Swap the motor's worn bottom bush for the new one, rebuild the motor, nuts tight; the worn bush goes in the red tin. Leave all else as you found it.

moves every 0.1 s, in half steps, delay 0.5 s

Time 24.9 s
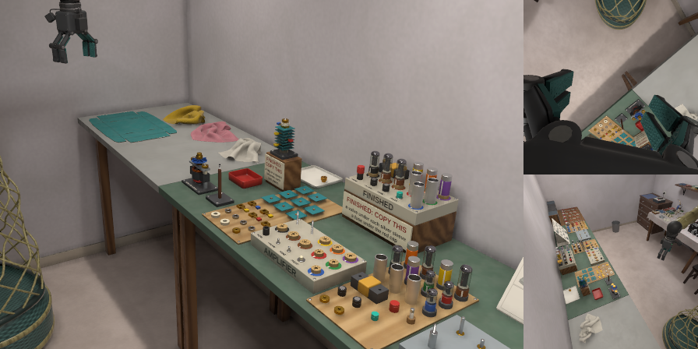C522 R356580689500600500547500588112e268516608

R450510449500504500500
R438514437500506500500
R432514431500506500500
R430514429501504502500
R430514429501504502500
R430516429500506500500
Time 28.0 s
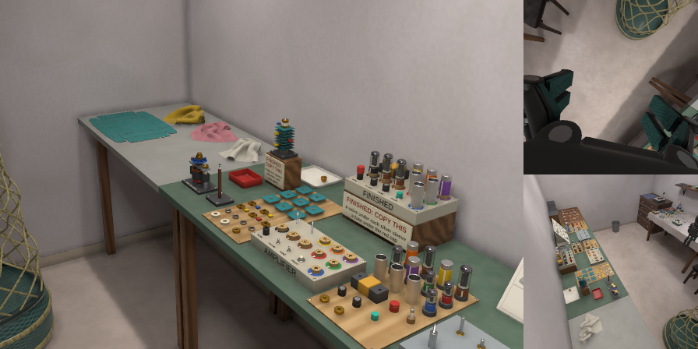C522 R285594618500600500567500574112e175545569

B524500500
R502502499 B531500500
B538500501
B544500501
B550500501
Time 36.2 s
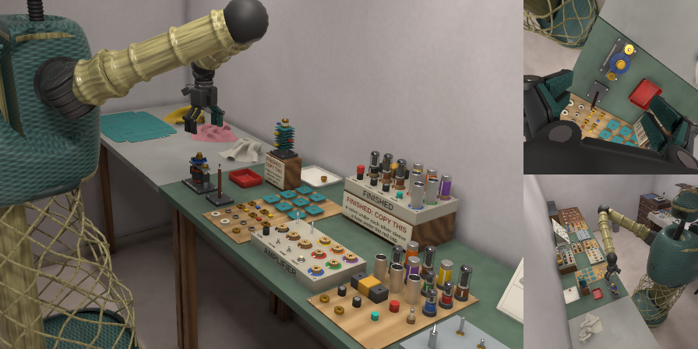C522 R454643712500600499569500573112e492538609

R500500500502500499500
hold
hold
R501514502e507514502
R501530502500500500460
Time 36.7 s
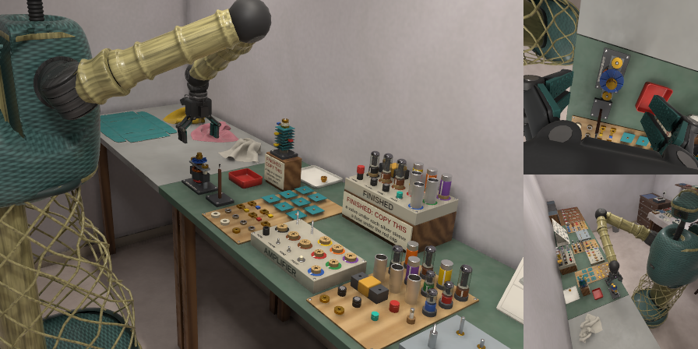C522 R449654719500600499584500554112e493540623

R501548502500500500460
R501554502500500500460
R499544502500500500460
R500526500500502500466
R499512498
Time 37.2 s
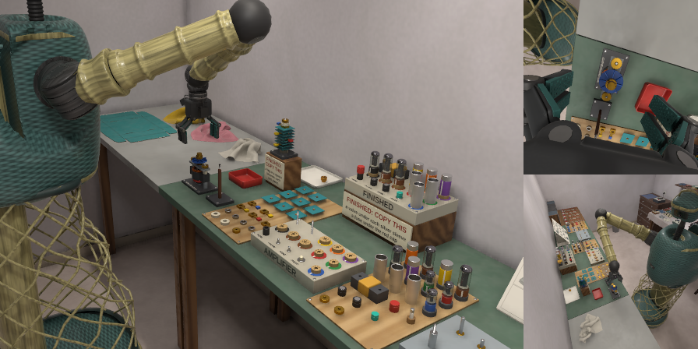C522 R449655720500600500584500554112e494541623

hold
hold
R499500502500500500471
hold
hold
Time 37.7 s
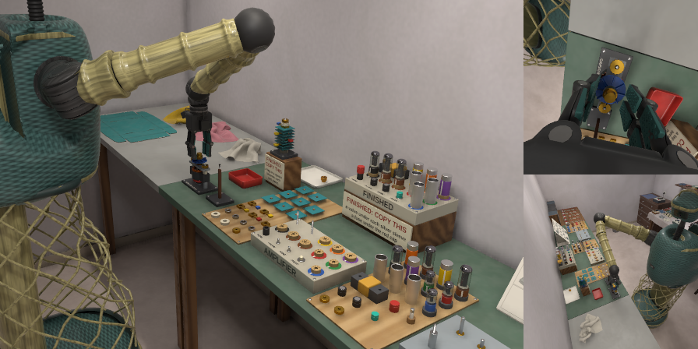C522 R449666720500600500584500554046e496547628

hold
hold
hold
R500492500
R500484500
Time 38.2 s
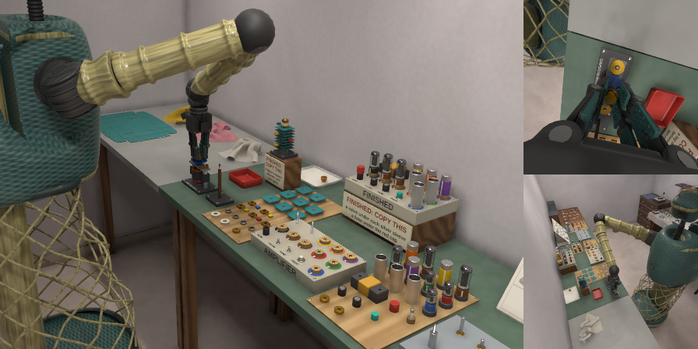C522 R449667720500600500585500553020e496547628

R498476501
R502472499
R519476495
R543478489
R570486482500498500500
R589496477
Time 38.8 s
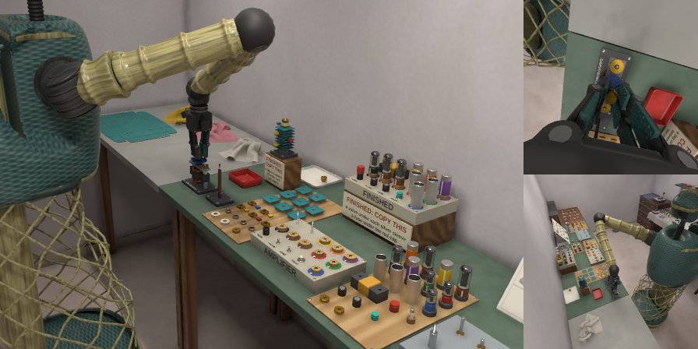C522 R449665720500600500585500553019e496547628

R599500474e502522435
R601500476
R599502474
R599502474
R597510477
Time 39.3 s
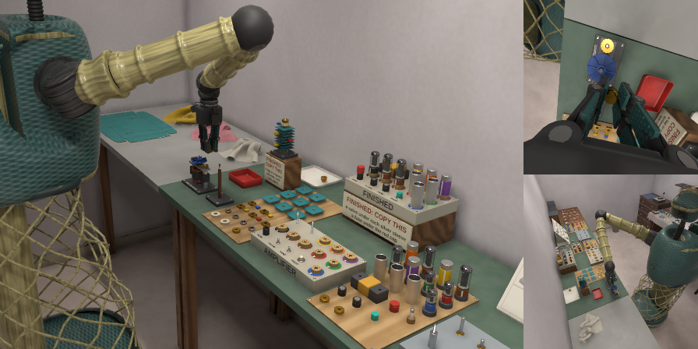C522 R458659718500600500584500554019e495544618

R590524479
R562556484
R531584492
R510598497
R501598502e517552525
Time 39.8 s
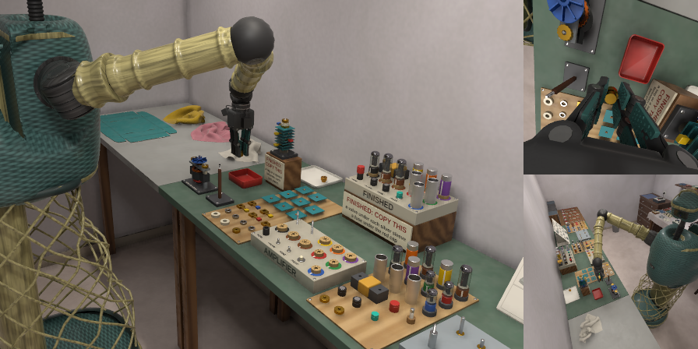C522 R486660711499600500584501554019e495550603

R496586501e514548523
R496570501
R496544501
R496526501
R496512501
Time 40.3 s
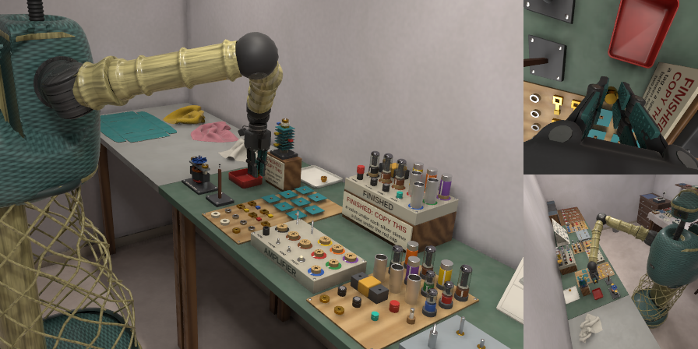C522 R501679707500600500584501554019e498559603

R498506501
R501502502500498500500
hold
hold
R500502500500500500513
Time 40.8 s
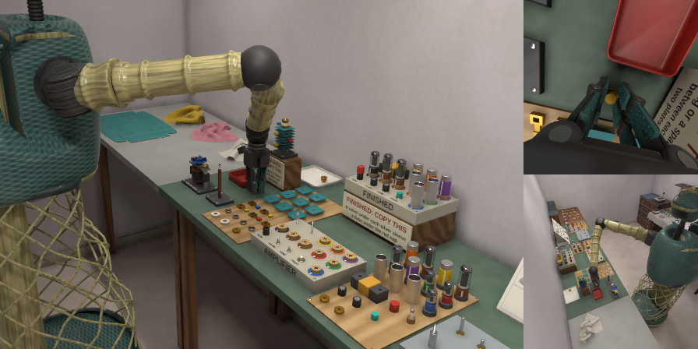C522 R501694707500600500584500554019e500568608

hold
hold
hold
R498496501
R498484501
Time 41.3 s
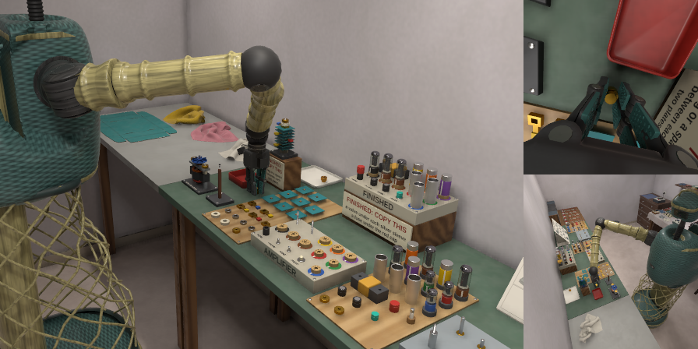C522 R501694707500600500584500555019e500568608

R498468501
R499440502
R497416503
R481404507500498500500
R459408511500494500500
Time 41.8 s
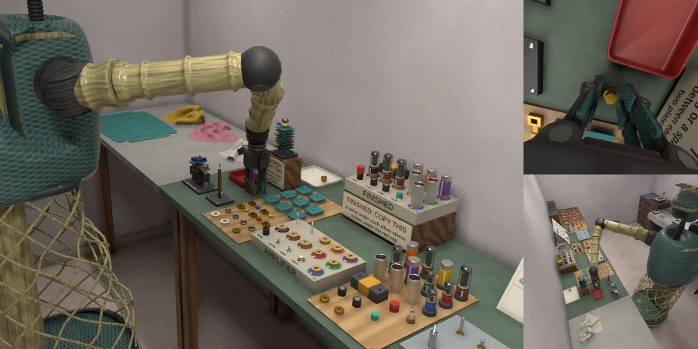C522 R500694707500600500584500555032e500568608

R430432518500486500500
R405456525498478501536
R394470528498476501500e499480535
R392474530500476500500
R394476528501476502500
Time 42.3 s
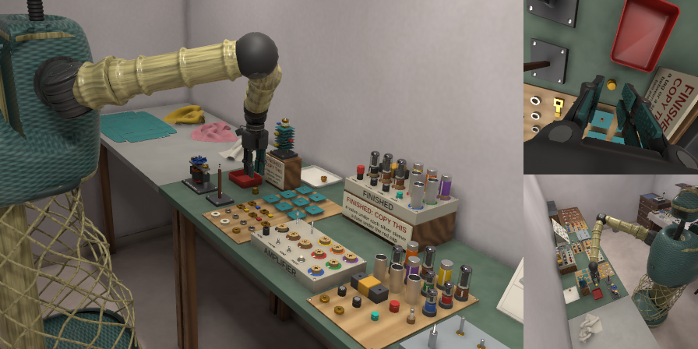C522 R498674708500600500583500555032e498559603

R395476527499476502500
R397482527499478502500
R405494525501480502500
R440522516501486502500
R477548506
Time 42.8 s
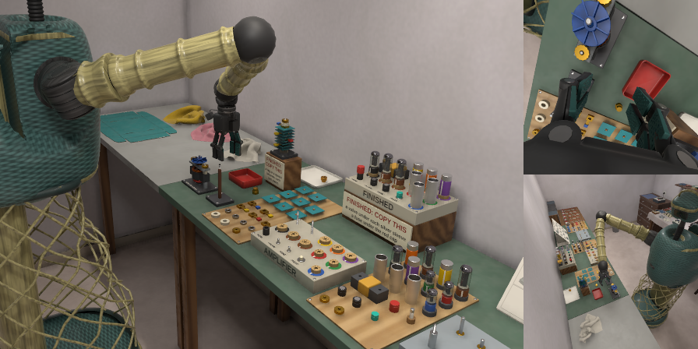C522 R471663714501600500570499571068e496550609

R496546501
R500528500
R498512501
R498504501
hold
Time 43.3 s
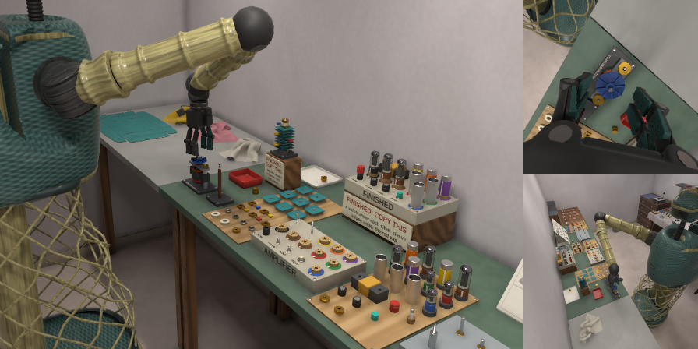C522 R449664720500600500557500582068e496546625

R502500499500500500474
hold
hold
hold
hold
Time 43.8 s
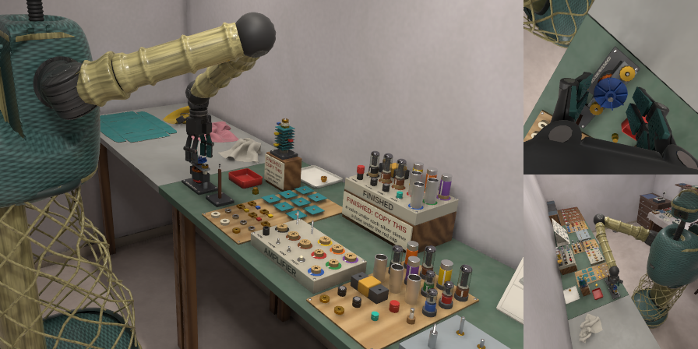C522 R449669720500600500557500582068e497550629

hold
R498492501500500500490
R498480501
R500462500e495484483
R500450506e494478485
R496454534e492478518
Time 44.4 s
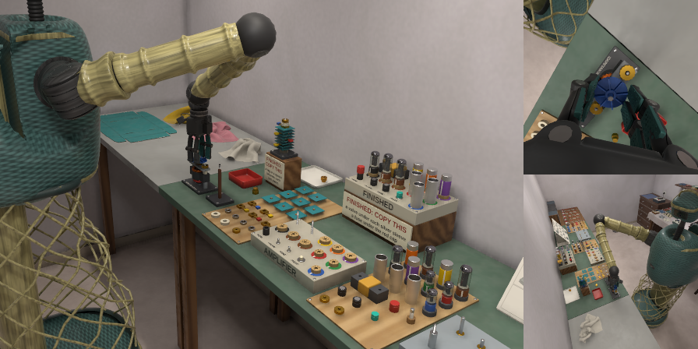C522 R449669720500600500557500582050e497550628

R492470566
R490498589
R491520600
R491528601
R489528602
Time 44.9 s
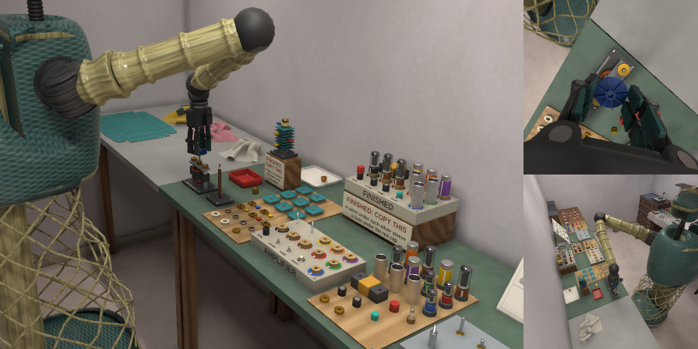C522 R449660721500600500557500582049e496546626

R489528600
R489530600
R492540595
R492556583
R493578553
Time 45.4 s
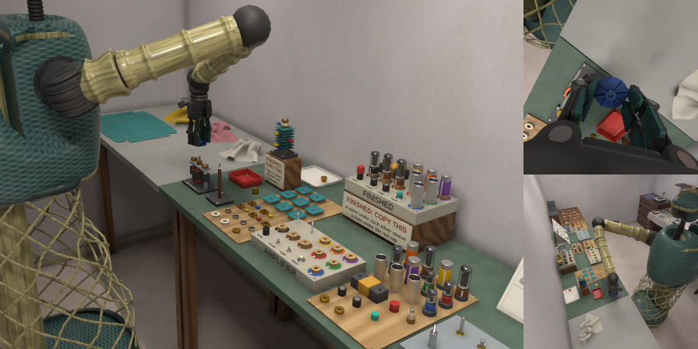C522 R446662746499600499557501582049e494547649

R496592526
R500588506
R502570499
R499548498501500498500
R499528498
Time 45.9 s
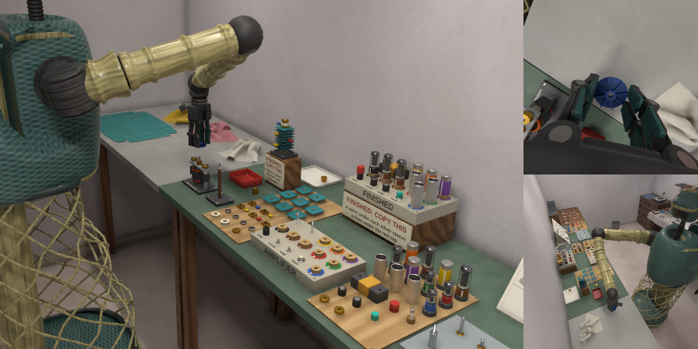C522 R443674771499600499557501582049e489557674

R499516498
R499508498
hold
R500502500
hold
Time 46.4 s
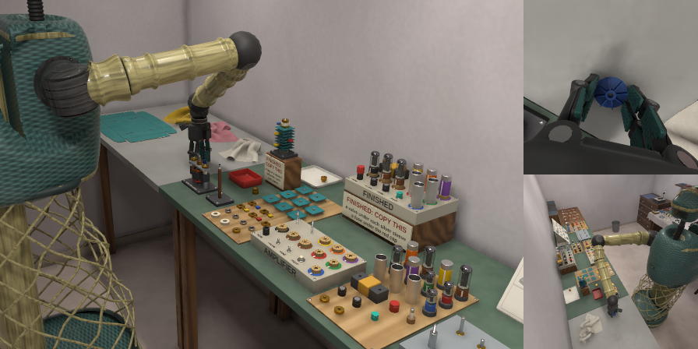C522 R443693773500600500557500582049e488569682

hold
R500502500500500500515
hold
hold
hold
R500492500
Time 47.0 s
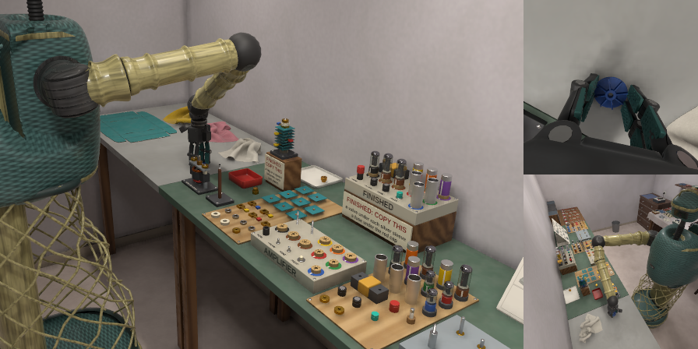C522 R443694773500600500557500582049e488571683

R500480500
R500456500
R499430496
R499418480500510500500e508452461
R501422454500524500500e512446443
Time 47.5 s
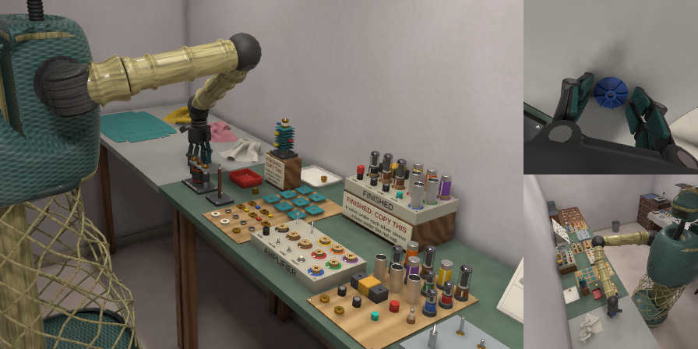C522 R443695773500600500557500582065e488571683

R499440426500538500467
R499456407498550501500
R498468397499554502500
R500472395499554502500
R500474395498556501500
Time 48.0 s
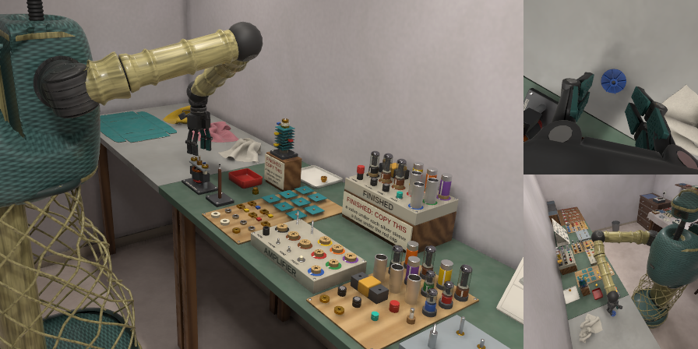C522 R443679770500600500562500579065e488562677

R498476397498558501500
R496494420498544501500
R498524453498522501500
R499540482
R501534496
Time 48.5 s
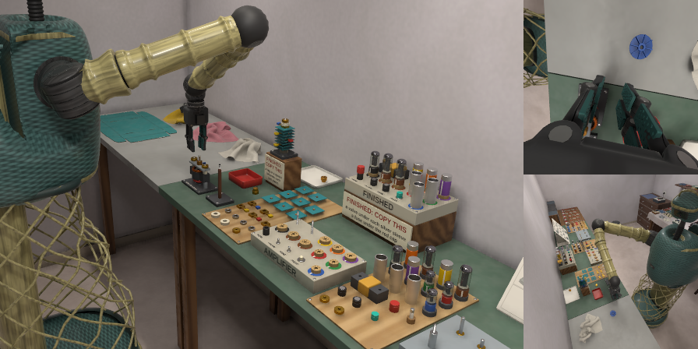C522 R444668743500600501591500542032e492548656

R500518500498500501500
hold
R498502501500500500479
hold
R500500500
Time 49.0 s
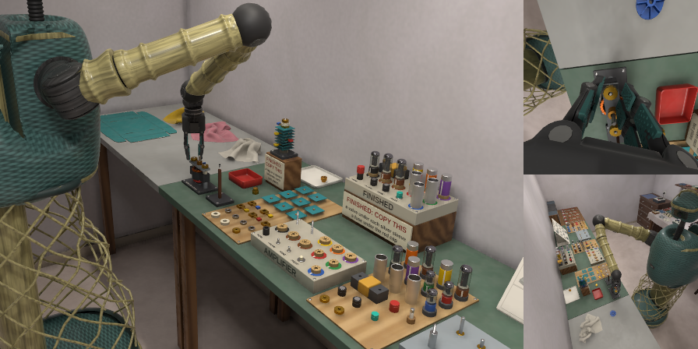C522 R443671729500600500598500517032e494545643

hold
hold
hold
R501500502500470500500e503506497
R501500502500440500500
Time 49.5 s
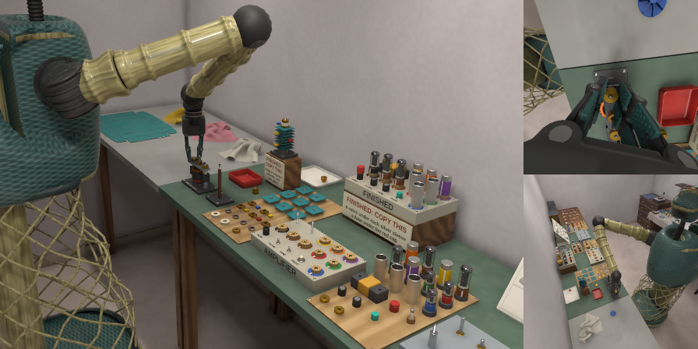C522 R443673729500600500599500517022e494546644

R501500502500430500500
R501500502500430500500
R501500502502430499500
R501500502502434499500
R501500502500458500500
R501500502500484500510
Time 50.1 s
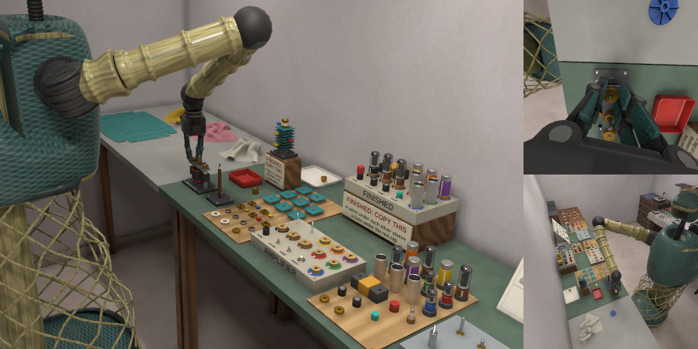C522 R443673729500600500595500532021e494547644

R501500502500498500508
hold
hold
R499498498500506500500e502506493
R500498500500542500500e503508495
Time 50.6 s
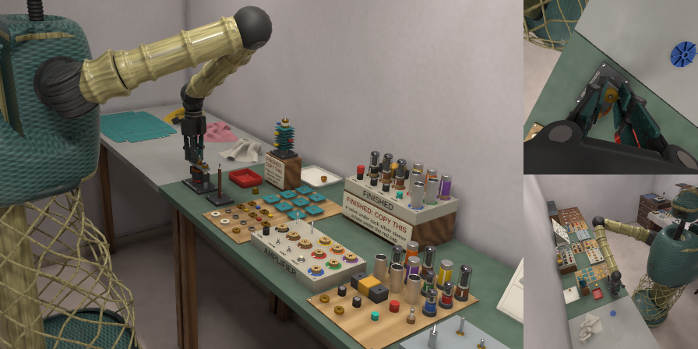C522 R443673729500600500559500581021e494547644

R500500500500576500500
R493500498500558500500
R486500495500522500500
R480498511
R475498531
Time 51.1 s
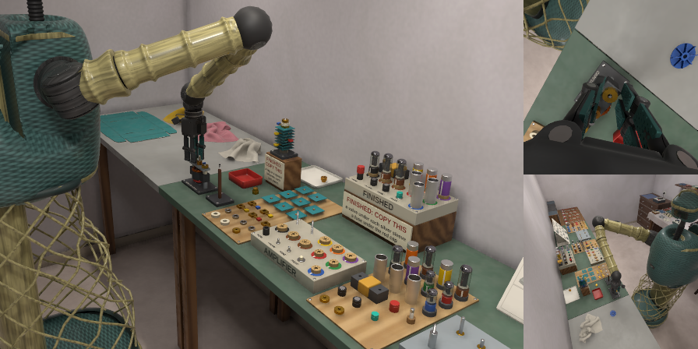C522 R443673729500600500557500582029e495548644

R486498535
R506500521
R521500493
R529500468
R535500458
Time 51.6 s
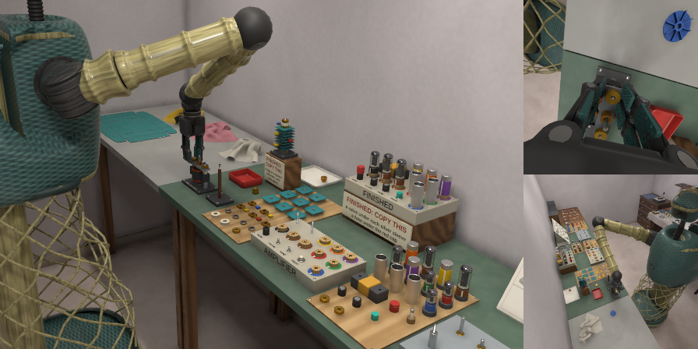C522 R442673729500600500584500554030e494548645

R533500458
R512498468
R493498481
R477500506
R469500531
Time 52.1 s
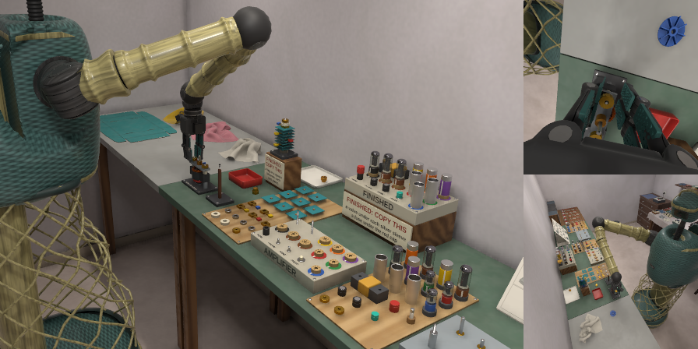C522 R443673730499600500584501554030e494548645

R463500543
R465500542
R484500533
R507500519
R523500494e508510475
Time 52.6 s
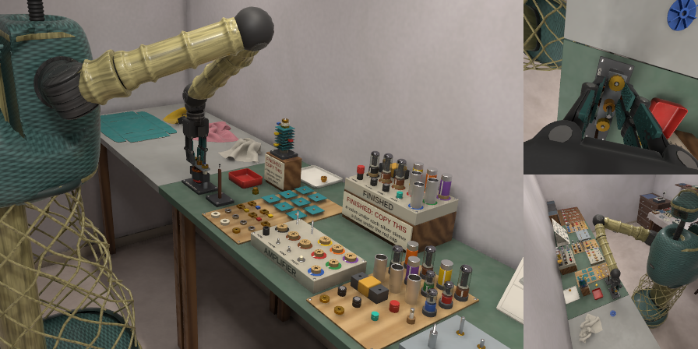C522 R446673724500600500584500554030e495547639

R529500470
R533500458
R533500458
R512500468
R493498481
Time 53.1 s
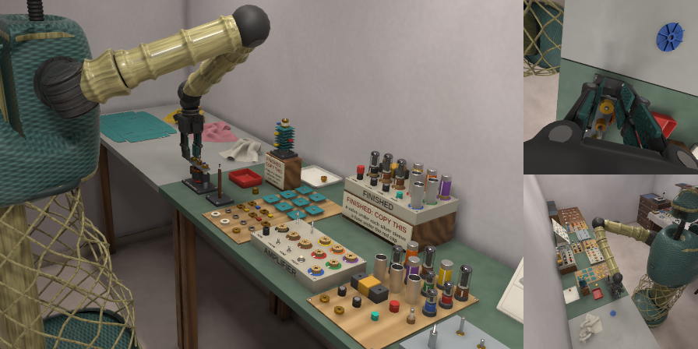C522 R441672734500600500584500554030e493547650

R477500506
R469500533
R463500543
R465500542
R486498533
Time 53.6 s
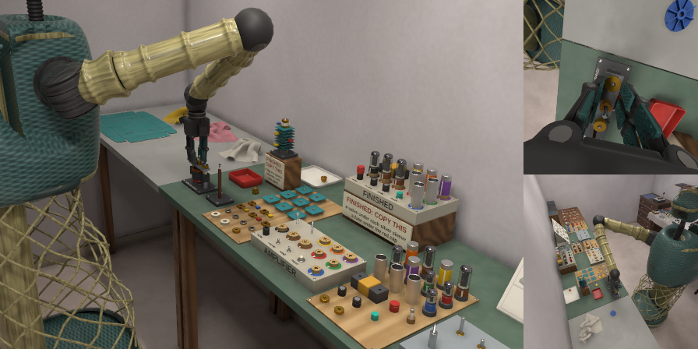C522 R446672724499600500584501554029e495548637

R507498519
R521500494
R529500470
R533500458
R533500458e510502442
